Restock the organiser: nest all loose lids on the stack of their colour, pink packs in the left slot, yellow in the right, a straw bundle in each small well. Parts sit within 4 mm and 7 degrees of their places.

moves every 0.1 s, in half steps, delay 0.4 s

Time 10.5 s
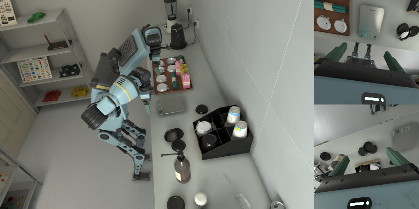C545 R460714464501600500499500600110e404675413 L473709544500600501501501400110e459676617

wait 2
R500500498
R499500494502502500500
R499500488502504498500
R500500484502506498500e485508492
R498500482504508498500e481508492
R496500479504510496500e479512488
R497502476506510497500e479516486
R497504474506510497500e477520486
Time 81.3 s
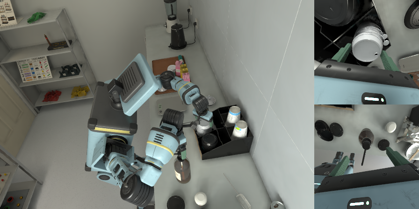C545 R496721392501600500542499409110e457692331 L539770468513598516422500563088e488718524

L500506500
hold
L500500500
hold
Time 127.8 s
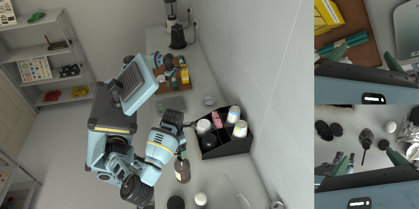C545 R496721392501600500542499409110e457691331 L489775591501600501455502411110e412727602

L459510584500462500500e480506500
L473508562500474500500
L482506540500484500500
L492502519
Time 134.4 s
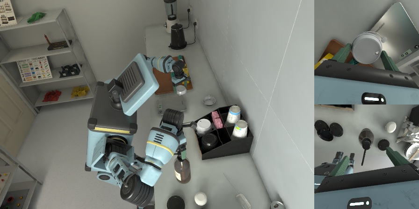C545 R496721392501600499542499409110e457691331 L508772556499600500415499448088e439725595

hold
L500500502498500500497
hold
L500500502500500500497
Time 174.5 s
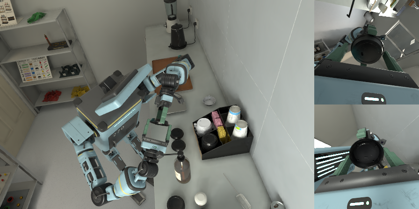C545 R478690410531451581590544492094e397760358 L477692409469550419531425441103e517690523

hold
hold
hold
hold
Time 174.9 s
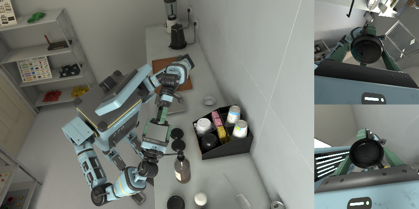C545 R478690410531451581590544492094e397760358 L477692409469550419531425441097e517690523

R500500500502500498516
hold
R500500500500500500500
hold
R498502496 L500500502
R497506490 L503498508
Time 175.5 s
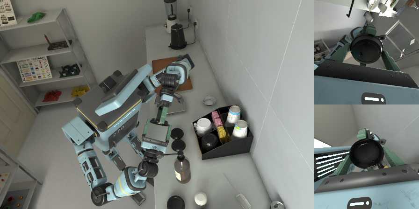C545 R478690410531450581590543493102e397760359 L477692409469550419531425441095e517690523

R492514479 L512500515504498498500
R485522468498498502500 L526510521510498499500
R478528461491498505500 L542530523518496500500
R470534459483498508500 L560552526526494499500
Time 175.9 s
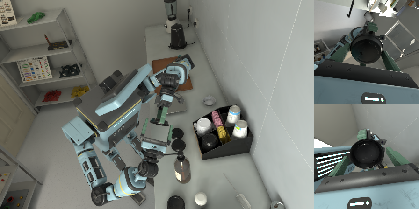C545 R478690410531450581590543493110e397760359 L477692409469550419531425441095e517690523

R464538464472498515500 L571570528532492497500e503508508
R457542469461498522500 L579582529537490496500e504508504
R450542475453498525500 L581588531539490496500e504508498
R448542476449498529500 L581590531539490496500
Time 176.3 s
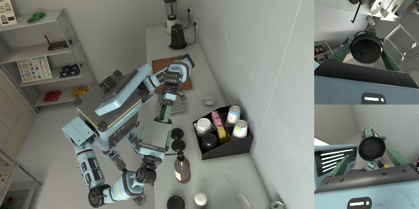C545 R475695403531453583589545492110e392761357 L482695413471556423532430437095e517691526

R448544476447500529500 L579590534539488494500
R448544474447500529500 L579590536539488492500
R447542472449500529500 L576588538539488492500
R445542470449502529500 L578590538539486492500e502504478
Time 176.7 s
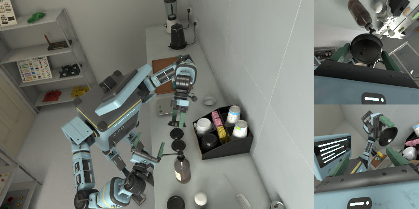C545 R466703396535481592582554480110e379751348 L499711419477575438535447423095e518694527

R445542470447504529500 L579588536539486490500
R445542470447504529500 L581584537537486490500
R445540468449504529500e472452499 L577578534535486490500
R445538466449506527500 L567570529531488489500
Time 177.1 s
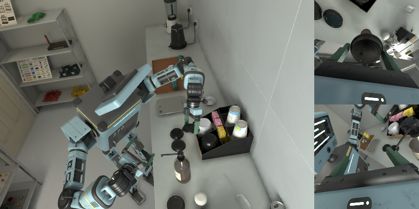C545 R454713391535525590569559457110e368737344 L516731427485591461540470414095e520697524

R443536464447506525500 L552554522523492490500
R443536464447506525500 L535534514515494494500
R443536464447508527500 L519518508508496497500
R442534464445508524500 L508508503
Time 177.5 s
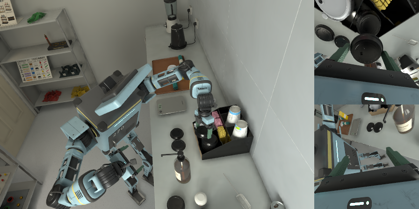C545 R442722384528564572555551433110e361726343 L533749435494599487548491413095e521699518

R445528464450508521500e479468506
R453524469456506519500e475464505
R463520474464506516500e483470508
R474514483477504510500e487480507 L500500500
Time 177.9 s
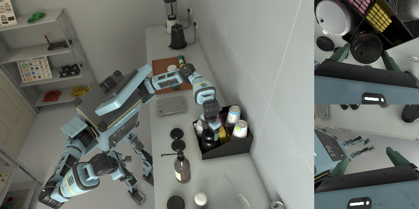C545 R430730376515591539542530414110e356719344 L542758438499600500552500415095e521702513

R487508491487502505500e489486505
hold
R498498500
hold
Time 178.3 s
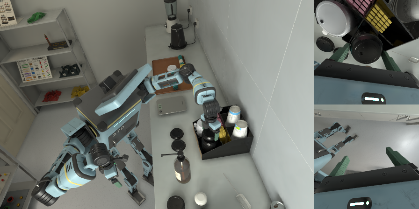C545 R419735369503600506534505406110e351713345 L542758438500600500553500415095e521701513

R500500500
L500504500
L500510500
L500520500
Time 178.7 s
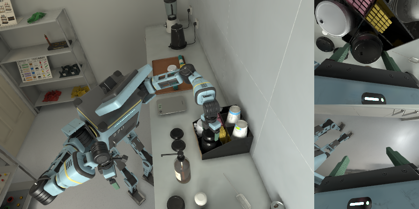C545 R417736368501600500533500406110e350711345 L542758438500600500553500415095e521702513

L502528500e502506496
L502532500
L500530498500502500500
L500530500
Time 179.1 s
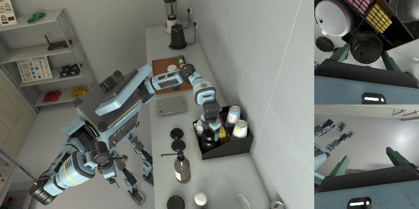C545 R417736368501600501533500406110e350711345 L542759438500600500553500415095e521702513

L500522500
L500514500
L500508500
L500504500500500500507
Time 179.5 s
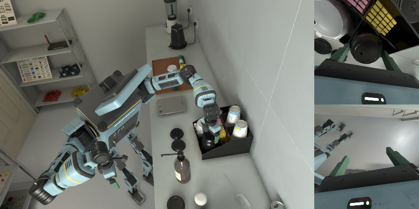C545 R417736368501600501533500406110e350711345 L542765438499600500552500415095e522704512

L500502500
hold
hold
hold
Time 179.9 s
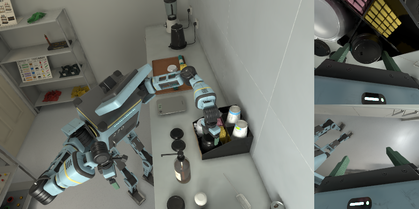C545 R417736368501600501533500406110e350711345 L542769438500600500552500414095e522706512

hold
L500492500
L498482500
L492470501500506500500
L484462502500514498500
L467466505500526498500
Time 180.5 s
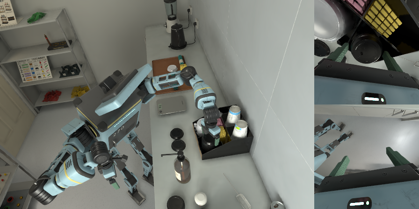C545 R417736368501600501533500406110e350711345 L542769438500600500552500414102e522706512

L453476509500540500503e496482520
L438498512500550502500e498488522
L430518513500558500500
L426534512500562500500
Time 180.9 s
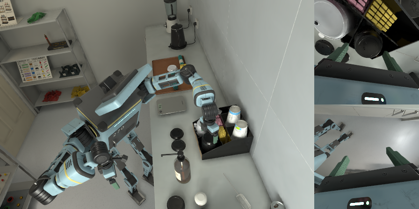C545 R417736368501600501533500406110e350711345 L539762438500600500545500411102e522704513

L426540512500562500505
L427542510500562500500
L427542510502562500500e504512500
L426542512502562502500e503510494
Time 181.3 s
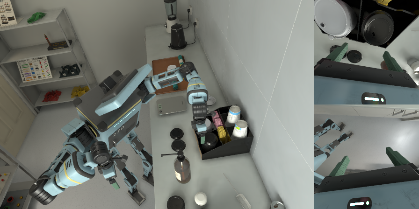C545 R417736368501600501533500406110e350711345 L526763441501600500507500400105e522702518

L426542514500562502500e503510494
L432536513500554500500e505516492
L442530512500546500500e503512490
L459524510500532502500
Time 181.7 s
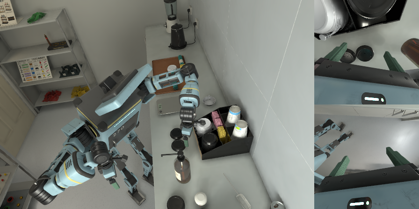C545 R417736368501600501533500406110e350711345 L510772443501600500461501408110e523705519

L475512505500520500500
L488506503500510500500
hold
hold
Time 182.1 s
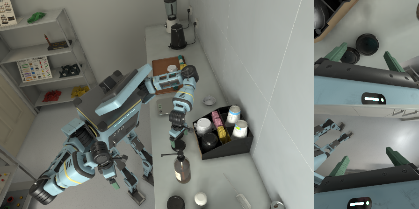C545 R417736368501600501533500406110e350711345 L496780446500600500429500430110e523708517

hold
L502506500500500500497
L502516500500500500496
L500528502
L500534502500500500497
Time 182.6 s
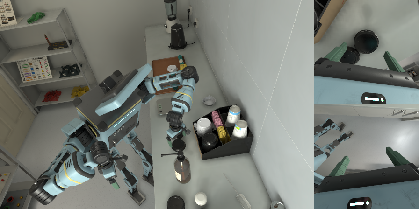C545 R417736368501600501533500406110e350711345 L494781447500600500424500435110e523709517

L500538500
L502540500
L500532500
L500522500500500502500
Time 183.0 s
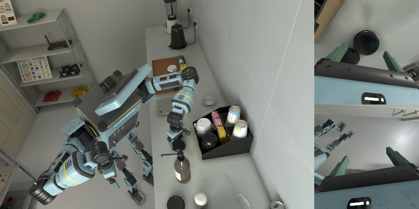C545 R417736368501600501533500406110e350711345 L494785447500600500424500435106e524711516

L500514500
L500510502e498498496
hold
hold
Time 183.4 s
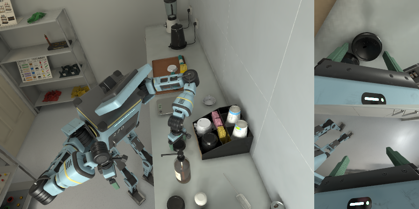C545 R417736368501600501533500406110e350711345 L494793447500600500424500435103e525715515

hold
L500500500500500500497
hold
L500500500500500500496
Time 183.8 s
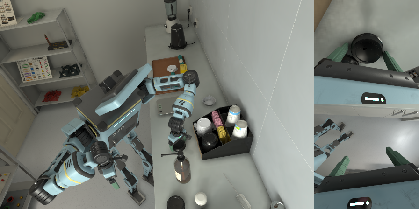C545 R417736368501600501533500406110e349711345 L494795447500600500424500434103e524715515

hold
L500500500500500500497
hold
L500500500500500500497
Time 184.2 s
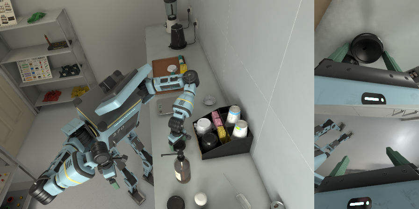C545 R417736368501600501533500406110e349711345 L494795447500600500424500434098e525715515

hold
hold
L500500500500500500496
L500500500500500500509
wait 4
L500492498
L502482498500498500500
L508466497500496498500
L517452496500492498500
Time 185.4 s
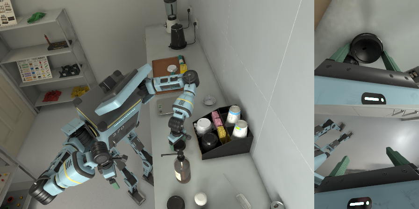C545 R417736368501600501533500406110e349711345 L494795447499600500424500435094e525715515

L533436491500482500500
L549424489500474500500
Re500502500 L564418487502468500500e492464515
L572416485500464500500e491462513
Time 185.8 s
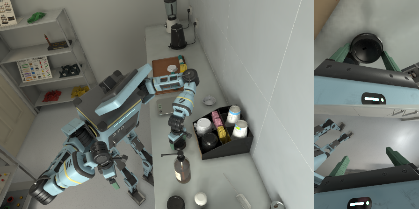C545 R417736368501600501533500406110e349711345 L495789447500600500426500433094e524713515

L578420486500458500500
L584428485500456500500
L590450485500452500500
L594462484500450498500
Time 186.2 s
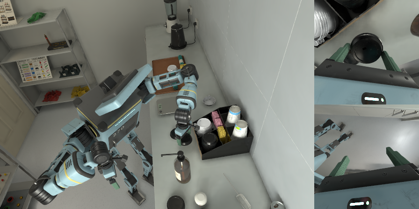C545 R417736368501600501533500406110e349711345 L507773444500600500441500419094e523707519

L592476484500452498500e497494474
L582488485500458498500e495492471
L560494488500468498500e497496476
L537496494500480498500
